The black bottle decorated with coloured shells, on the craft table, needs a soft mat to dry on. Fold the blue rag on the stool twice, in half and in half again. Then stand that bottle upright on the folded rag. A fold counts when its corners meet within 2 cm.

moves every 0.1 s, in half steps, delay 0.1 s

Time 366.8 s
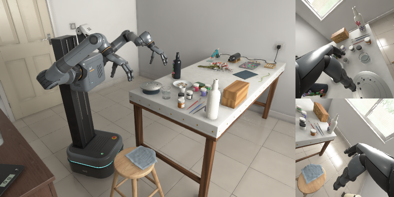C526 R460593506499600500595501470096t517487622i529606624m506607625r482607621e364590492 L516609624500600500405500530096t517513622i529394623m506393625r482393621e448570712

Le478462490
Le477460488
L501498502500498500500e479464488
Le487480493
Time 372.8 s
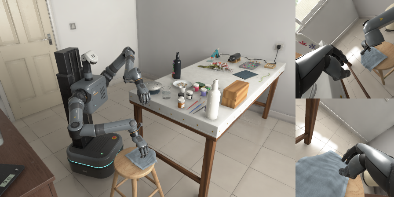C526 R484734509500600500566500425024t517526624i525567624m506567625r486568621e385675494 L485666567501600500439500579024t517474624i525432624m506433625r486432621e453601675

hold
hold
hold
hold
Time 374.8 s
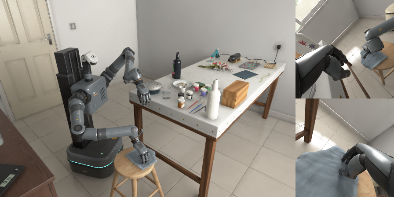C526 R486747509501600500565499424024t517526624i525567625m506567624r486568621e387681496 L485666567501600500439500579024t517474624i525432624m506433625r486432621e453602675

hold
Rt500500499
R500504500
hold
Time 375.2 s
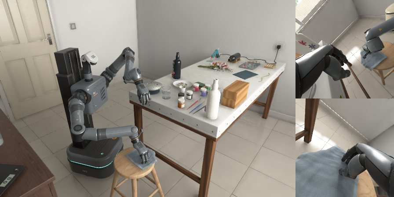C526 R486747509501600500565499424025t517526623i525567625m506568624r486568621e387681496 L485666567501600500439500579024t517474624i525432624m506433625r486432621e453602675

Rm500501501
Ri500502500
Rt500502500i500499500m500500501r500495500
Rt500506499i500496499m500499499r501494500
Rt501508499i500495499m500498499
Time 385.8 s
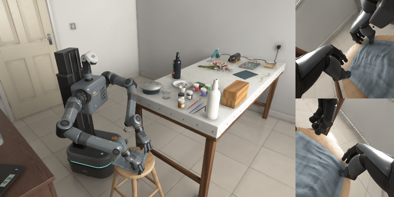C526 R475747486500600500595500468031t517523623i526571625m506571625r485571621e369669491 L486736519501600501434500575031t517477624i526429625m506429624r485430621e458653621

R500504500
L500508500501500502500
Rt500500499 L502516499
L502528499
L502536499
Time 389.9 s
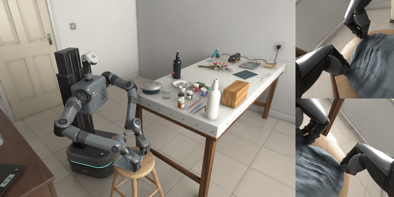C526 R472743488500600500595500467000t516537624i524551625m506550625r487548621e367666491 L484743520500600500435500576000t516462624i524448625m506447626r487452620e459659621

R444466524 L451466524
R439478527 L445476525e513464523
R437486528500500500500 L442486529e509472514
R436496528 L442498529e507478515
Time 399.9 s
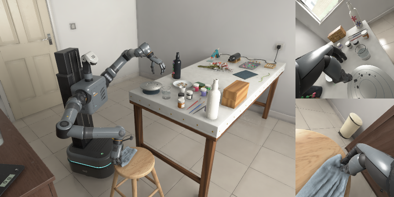C526 R443747501504599512471512405000t516536624i524551625m506551625r487547621e369670491 L516630628506600499407506536052t517487624i527419625m506419624r484418621e445615711

R503480510495502504500
R509460522490502503500
R516444537489504504500
R522446550487504504500e554500506
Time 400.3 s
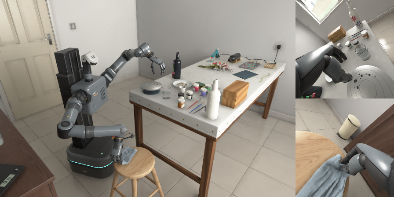C526 R444742503502600508470508405000t516536624i524551625m506551625r487547621e371670491 L516630628506600499407506536052t517487624i527419625m506419624r484418621e445615710

R525458561489504505500e570494510
R530474568489504505500e582492514
R531490572487504506500e595486523
R530512568487504504500e600478532
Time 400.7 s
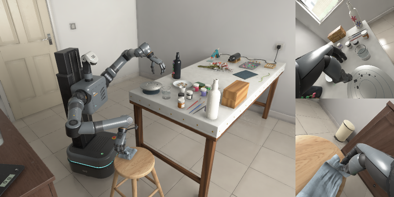C526 R449733515499600499467499406000t515537624i524551625m506551625r487547621e385669493 L516630628506600499407506536052t517487624i527419625m506419624r484418621e445615711

R526530557485504505500e593480536
R516538537489502504500e569490533
R506532519492502502500e541500523
R502518506e518500511
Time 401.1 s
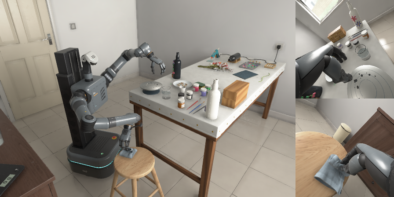C526 R454738527495599488465488407000t515537624i524551625m506552625r487547621e404666500 L516630628506600499407506536052t517487624i527419625m506419624r484418621e445615711

hold
hold
hold
R502500506
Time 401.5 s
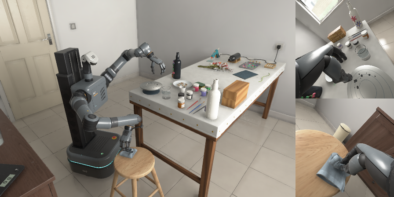C526 R454740527495599487464486408000t515537624i524551625m506552625r487547621e406666502 L516630628506600499407506536052t517487624i527419625m506419624r484418621e445615710

R504500511t506537481r500501500e513496508
R506500513t504525488i499488494m500497496r499508501e518490511
R505500509t502500498i501508500m500511499r498517502e513488507
R502500508t501481500i502523500m500523500r498527501e513490508
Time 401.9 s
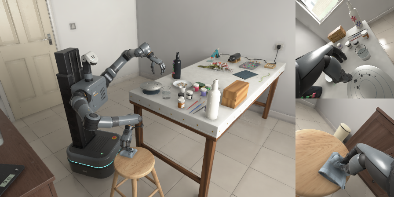C526 R455740529495599487464486408000t515538623i524553625m506553625r487551621e408665503 L516630628506600499407506536052t517487624i527419625m506419624r484418621e445615711

R502500506t502476501i502523500m500520500r498520500e510486505
R502500506t501477501i502520499m500516500r499511499e511490507
R502498508t500490500i501509499r499506499e511490507
R506494513t500498500i500502500e513490508
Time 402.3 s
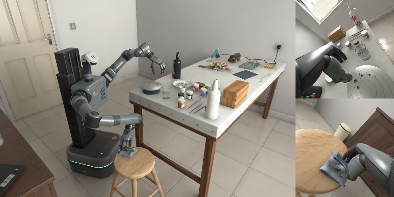C526 R455741531495599487464486408043t517516624i526576625m506575625r485574622e410662504 L516630628506600499407506536052t517487624i527419625m506419624r484418621e445615711

R508490520e519488513
R510484526i500499500e525482519
R512472526e524468516
R505452511502494499500e509446508
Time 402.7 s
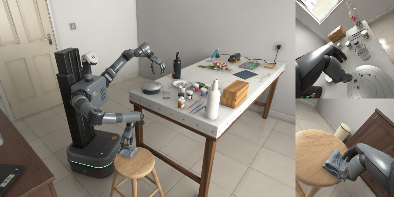C526 R457738535495599487464486408045t517516624i526577625m506577625r485577621e414659507 L516630628506600499407506536052t517487624i527419625m506419624r484418621e445615710

R496436489504488499500e482422491
R486442456508480500500e446418469
R477458432512472498500
R474468422514468498500
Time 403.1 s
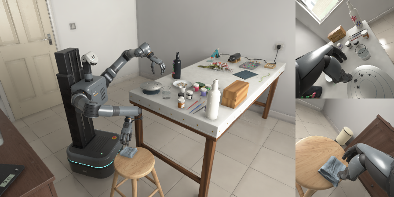C526 R457727532497599490473489404045t517516624i526577625m506577625r485577621e411645505 L516630628506600499407506536052t517487624i527419625m506419624r484418621e445615710

R475472426512468498500
R481478445510476499500
R489486464506486498500
R495494483502494499500
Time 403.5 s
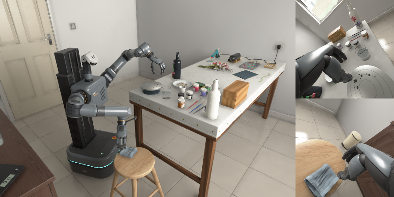C526 R451721517499600500495500400045t517516624i526577625m506577625r485577621e389638496 L516630628506600499407506536052t517487624i527419625m506419624r484418621e445615710

L500500500
R500500500
hold
R501500502t500504500i500497500m500497500r500497500
R502506512496504501500t500506500i500495500m500495500r500495500 L500500500
R505516524492508500500m500495500r500495500
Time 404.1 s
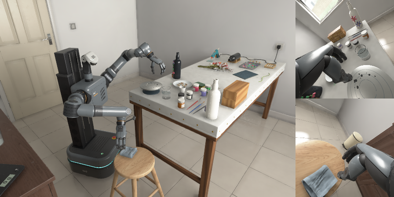C526 R451721516499600500497500400044t517516624i526577625m506577625r485577621e385637495 L516630628506600499407506536052t517487624i527419625m506419624r484418621e445615710

R509530543488516502500t500504499i500498500m500499500
R513540561482522503500t500512497i499494499m500497499
R514548573478526505500t500503499i500498500m500499500r500499500e625532559
R515550575478526505500t500508498i500495499m500497499e622524575
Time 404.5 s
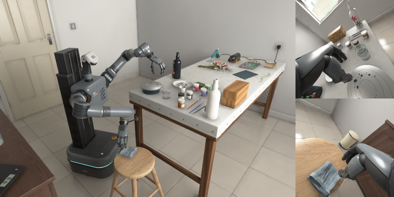C526 R452725522498600493488493401034t517522624i526572625m506573625r485572621e401642499 L515630628506600499407506536052t517487624i527419625m506419624r484418621e445615710

R513546561482522502500t500495501i500502500m500500501e600516578
R507542544487516500500e571516566
R505540522494510500500e543512545
R502538508498504501500
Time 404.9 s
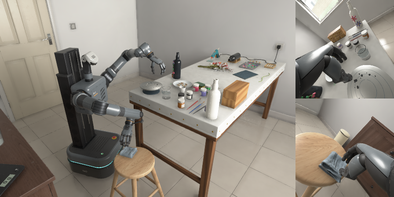C526 R455736537493597478470477407029t517525623i526570624m506571625r485571621e422646515 L516630628506600499407506536052t517487624i527419625m506419624r484418621e445615711

R500532500
R497526499
R499516498
hold
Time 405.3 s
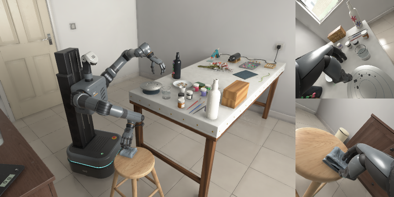C526 R455744537492597477469476408032t517523623i526571624m506572625r485571621e425649518 L516630628506600499407506536052t517487624i527419625m506419624r484418621e445615710

hold
hold
R497498499t500504500i500497500m500494499r500495500
R497498497
R498500494i500497500r500495500
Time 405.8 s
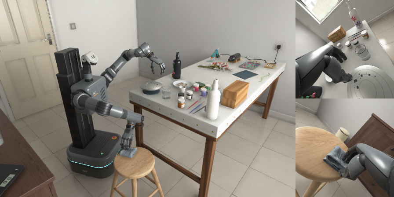C526 R455744537492597477469476408031t517523623i526571624m506571625r485570621e425650518 L516630628506600499407506536052t517487624i527419625m506419624r484418621e445615710

R498500494t500503500i500497500m500495500r500495500
R498500494t500503500i500497500m500496500r500495500
R499500496i500497500m500496500r500495500
R499500496t500503500i500497500m500495500r500494500
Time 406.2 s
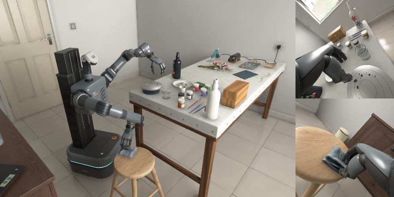C526 R454744536492597477469476408021t517528623i525567624m506564624r486564621e425650517 L516630628506600499407506536052t517487624i527419625m506419624r484418621e445615711

R499500496t500503500i500497500r500495500
R499500496t500503500i500497500m500495500r500494500
R499500496t500504500i500497500m500495500r501494500
R499500496i500497500m500495500r501494500
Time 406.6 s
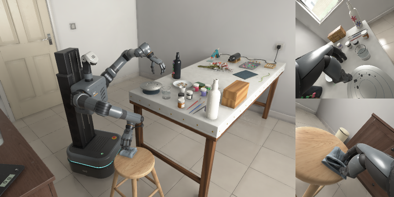C526 R454744535492597477469476408015t517530623i525563624m506560625r486558621e424649517 L516630628506600499407506536052t517487624i527419625m506419624r484418621e445615711

R499500496t500504500i500496500m500495500r501494500
Rt500504500m500494499r501494500
R499500498t500504500i500496500m500494499
Rt500505500i500496500m500494499
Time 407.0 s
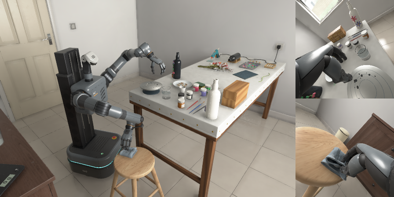C526 R454744534492597477469476408008t517533624i525560624m506555625r487551621e424649516 L516630628506600499407506536052t517487624i527419625m506419624r484418621e445615711

Rt500506500i500495500m500494500
Rt500503499i499494499
Ri499493499
R498500501i499492499
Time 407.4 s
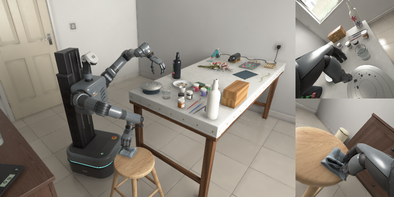C526 R454744534492597477469476408005t516533625i524558625m506551626r487548621e424649516 L516630628506600499407506536052t517487624i527419625m506419624r484418621e445615711

R498492501t501504499
R501482502t501512497i500494497m500496497
R503472501t503526491i499487494m500492495
R503466501t505536484i499483491m500489493e500468506
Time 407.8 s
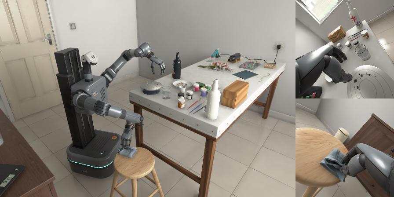C526 R454742534492597477469476408002t516533624i524553625m506549626r487548621e423648516 L516630628506600499407506536052t517487624i527419625m506419624r484418621e445615711

R503472510t506538482i498481491m500487493e507468515
R507484515e509478516
R509498516
R507508515t506536481i498480490
